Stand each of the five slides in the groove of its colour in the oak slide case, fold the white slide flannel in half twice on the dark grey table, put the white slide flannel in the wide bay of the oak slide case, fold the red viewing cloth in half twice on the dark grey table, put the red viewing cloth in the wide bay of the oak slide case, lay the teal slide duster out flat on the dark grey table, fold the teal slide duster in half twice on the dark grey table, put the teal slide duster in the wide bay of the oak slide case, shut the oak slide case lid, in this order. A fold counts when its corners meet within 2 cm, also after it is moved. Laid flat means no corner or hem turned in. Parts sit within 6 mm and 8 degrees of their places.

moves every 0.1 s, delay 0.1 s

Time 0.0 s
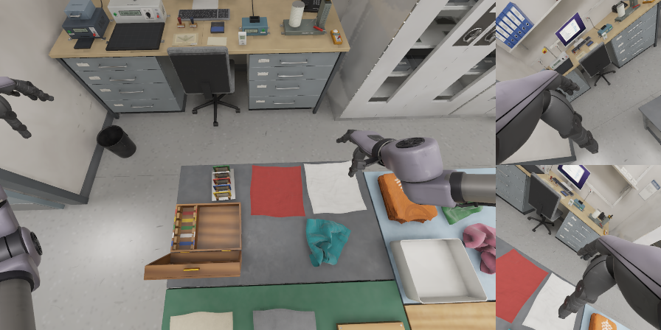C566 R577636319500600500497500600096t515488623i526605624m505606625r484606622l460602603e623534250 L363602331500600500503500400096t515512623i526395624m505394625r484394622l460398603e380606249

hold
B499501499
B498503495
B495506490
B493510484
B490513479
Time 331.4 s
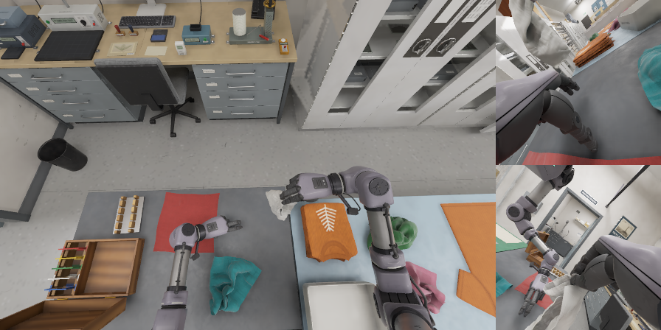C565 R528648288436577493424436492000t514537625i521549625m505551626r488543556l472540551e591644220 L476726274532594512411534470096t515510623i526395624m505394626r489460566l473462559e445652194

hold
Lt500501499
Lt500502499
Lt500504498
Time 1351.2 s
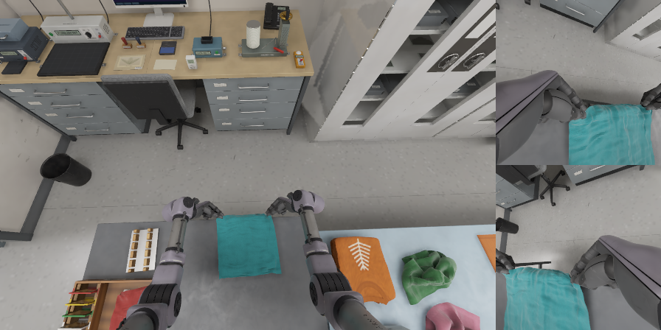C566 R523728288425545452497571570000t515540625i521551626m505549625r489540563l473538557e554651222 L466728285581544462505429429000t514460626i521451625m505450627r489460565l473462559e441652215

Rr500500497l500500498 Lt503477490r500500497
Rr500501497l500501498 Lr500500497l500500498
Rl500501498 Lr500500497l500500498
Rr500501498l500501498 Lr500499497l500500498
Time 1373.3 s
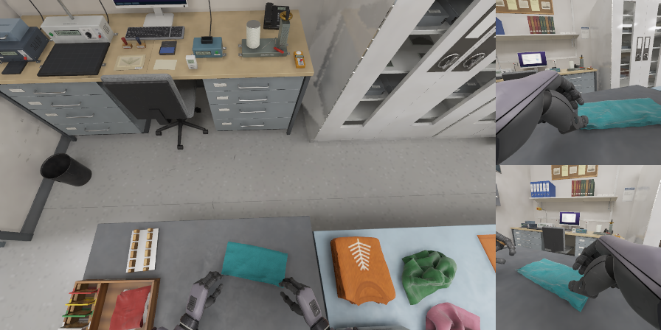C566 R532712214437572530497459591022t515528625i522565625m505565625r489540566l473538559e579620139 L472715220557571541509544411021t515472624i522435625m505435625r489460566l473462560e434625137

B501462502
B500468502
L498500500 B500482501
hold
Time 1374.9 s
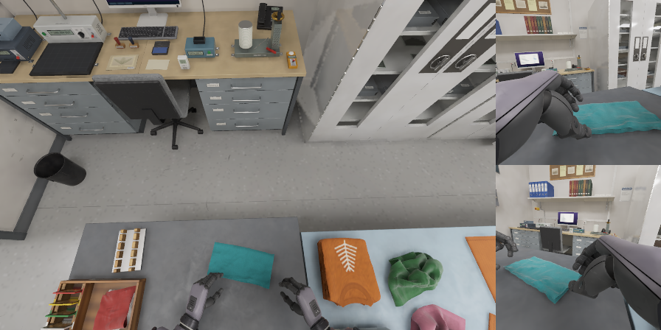C566 R531714215437572530497459591022t515528625i522565625m505565625r489540566l473538559e578622140 L471717220557571541509544411043t512492626i523425625m505442625r489460566l473462560e433627138

Lt499507500
Lt499508499
Lt498509498
Lt499507498
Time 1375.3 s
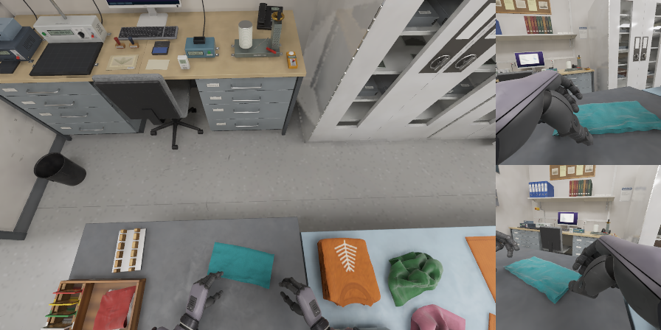C566 R531714215437572530497459591022t515528625i522565625m505565625r489540566l473538559e578622140 L471717220557571541509544411054t510501625i523420625m505443625r489460566l473462560e433627138

hold
Rt499493500i500504500m500496501
Rt497484501i500505500
Rt497482501i500505500m500495500
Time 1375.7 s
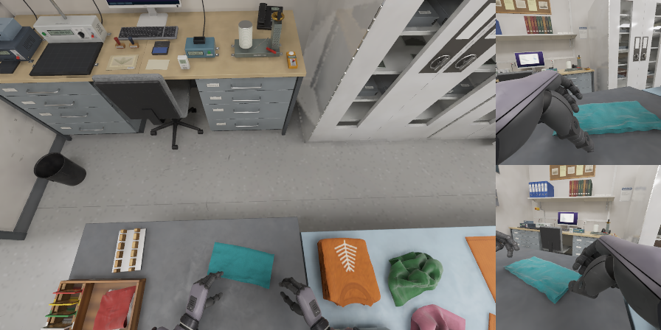C566 R531714215437572530497459591023t515527625i522566625m505564626r489540566l473538559e578622140 L471717220557571541509544411062t509509623i523420625m505443625r489460566l473462560e433627138

Rt498486501i501506500m500495499
Rt498489500i501506500
Rt498490499i501506500
Rt499490499i501506500
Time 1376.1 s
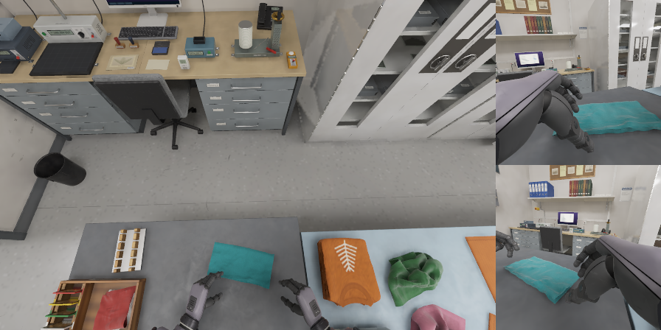C566 R531714215437572530497459591042t512509626i523573625m505558626r489540566l473538559e578622140 L471717220557571541509544411062t509509623i523420625m505443625r489460566l473462560e433627138

Rt499491499
Rt499492499
Rt499494498
hold
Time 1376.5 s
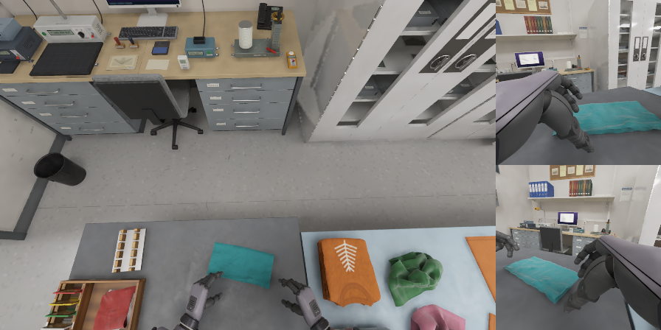C566 R531714215437572530497459591057t510496625i523580625m505557625r489540566l473538559e578622140 L471717220557571541509544411062t509509623i523420625m505443625r489460566l473462560e433627138

hold
hold
L498499504499499500500
L495499508499497499500
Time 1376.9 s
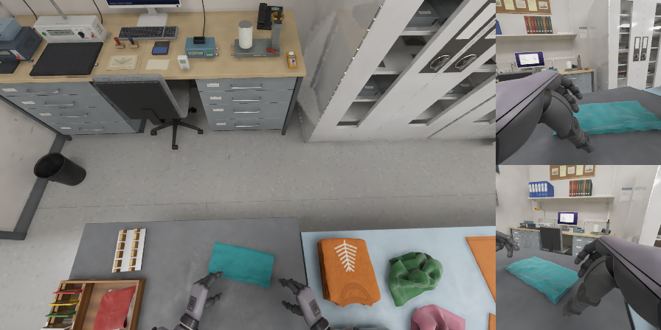C566 R531714215437572530497459591062t509492623i523580625m505557625r489540566l473538559e578622140 L471717220557571541509544411062t509509623i523420625m505443625r489460566l473462560e433627138

Rt500500501 L493499512499496499500
L493499513499496499500
L493498514498496498500
L493499516498495498500
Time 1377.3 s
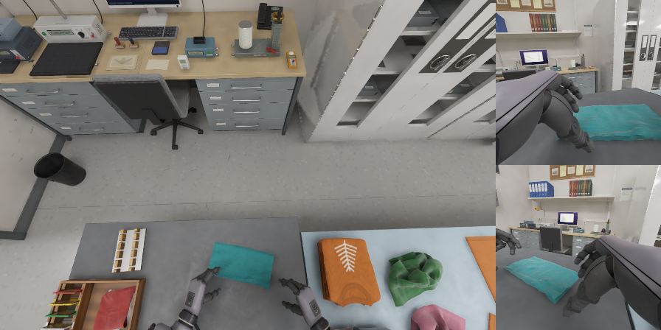C566 R531714215437572530497459591062t509491623i523580625m505557625r489540566l473538559e578622140 L468716225556571542514542411062t509509623i523420625m505443625r489460566l473462560e432628139

Rt500499500 L494500517498494499500
L494500517498494499500
L494500518498494498500
L495501518498494498500
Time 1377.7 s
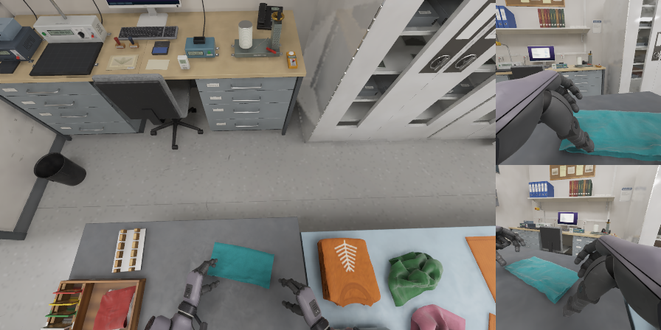C566 R531714214437572530497459591062t509491623i523580625m505557625r489540566l473538559e578622140 L465716232555571545522539411062t509509623i523420625m505443625r489460566l473462560e431630140

L496503519498494498500
L496504517498495498500
L496505517498495499500
L497505517498495499500
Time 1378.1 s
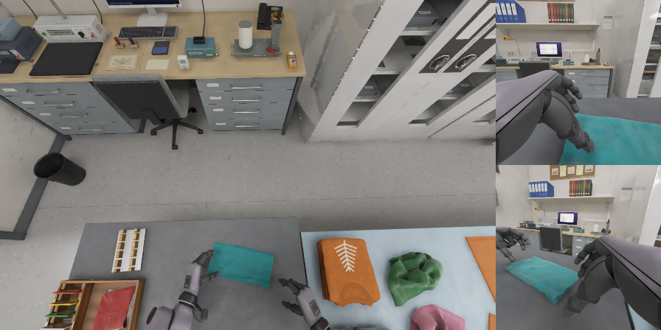C566 R531714215437572530497459591063t509491623i523580625m505557625r489540566l473538559e578622140 L463717240554570547531535412062t509509623i523420625m505443625r489460566l473462560e432633144

L498505516498495499500
L498506514498495499500
L498505512499496499500
L499505511499497499500
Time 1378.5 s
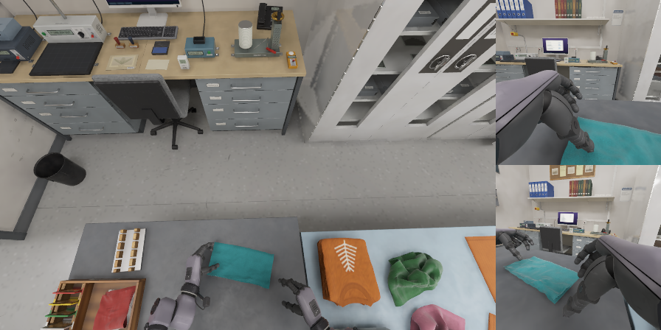C566 R531714215437572530497459591063t509491623i523580625m505557625r489540566l473538559e578622140 L462720247551571549538532413062t509509623i523420625m505443625r489460566l473462560e434637147

L500507508
L500510505
L500510502
L500507501
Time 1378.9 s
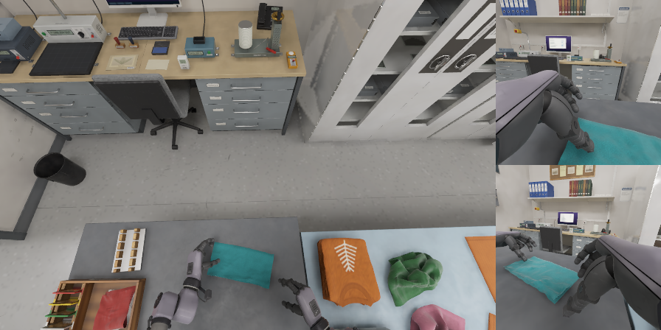C566 R531714215437572530497459591063t509491623i523580625m505557625r489540566l473538559e578622140 L461723250551571549541531414062t509509623i523420625m505443625r489460566l473462560e435639151

L500505499
L500505499
L500504500
hold
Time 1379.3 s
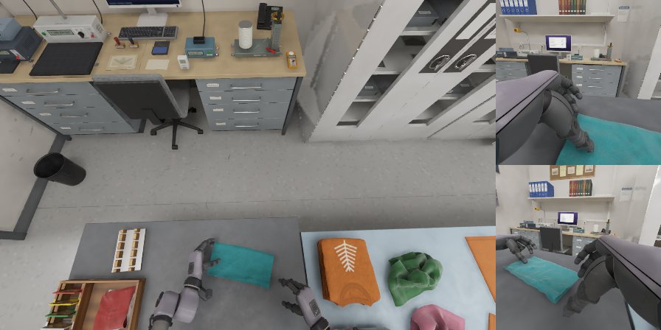C566 R531714214437572530497459591063t509491623i523580625m505557625r489540566l473538559e578622140 L461726250551571549541531414062t509509623i523420625m505443625r489460566l473462560e435641153

L500501500
hold
L500501500
Lt500498500
Lt500497501
hold
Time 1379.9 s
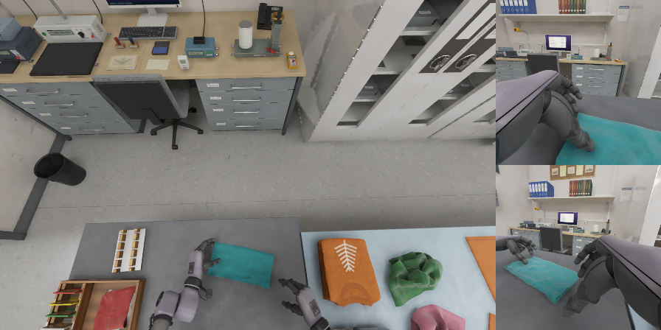C566 R531714214437572530497459591063t509491623i523580625m505557625r489540566l473538559e578622140 L461726250551571549541531414062t510509623i523420625m505443625r489460566l473462560e435641153

Lt499497501
L499500501t499498500
L498500502t499500499
L497500502
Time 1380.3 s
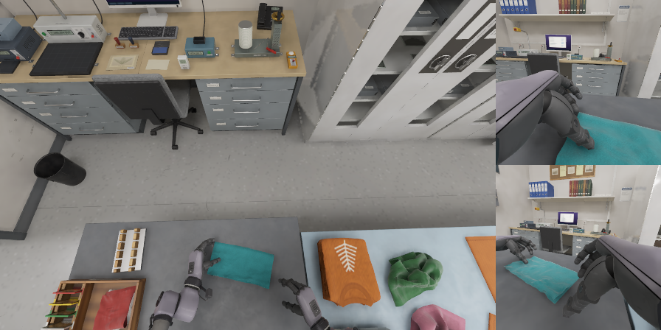C566 R531714215437572530497459591063t509491623i523580625m505557625r489540566l473538559e578622140 L461726250551571549541531414059t511506624i523420625m505443625r489460566l473462560e434641153

L497500503t499497501
L496500503500501500500t499497501
L495500504500502500500
L495500506500503500500t499501499
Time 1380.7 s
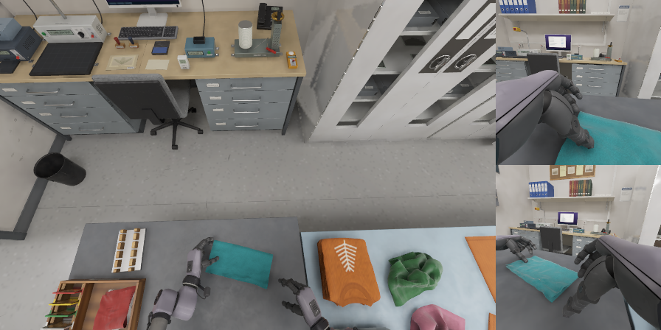C566 R531714215437572530497459591063t509491623i523580625m505557625r489540566l473538559e578622140 L460726252551571549540531414058t510504625i523420625m505443625r489460566l473462560e433641154

L495500507500503500500t499504499
L495500508500503500500t499504499
L495500508500504500500t499500500
L496500509501504500500
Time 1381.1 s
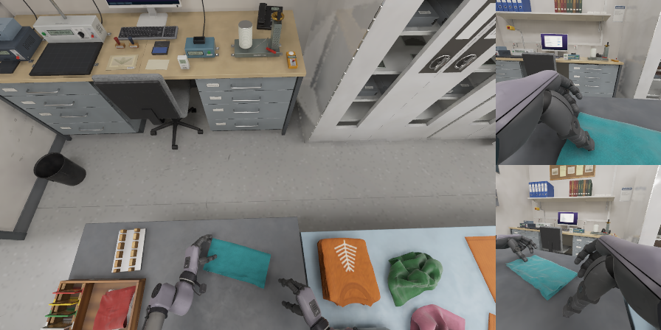C566 R531714214437572530497459591063t509491623i523580625m505557625r489540566l473538559e578622140 L458726254554571546536530412061t510508624i523420625m505443625r489460566l473462560e431642156

L497500509501504501500t499497501
L498500509500504501500
L499500510500505500500
L500500511500505500500t499501499
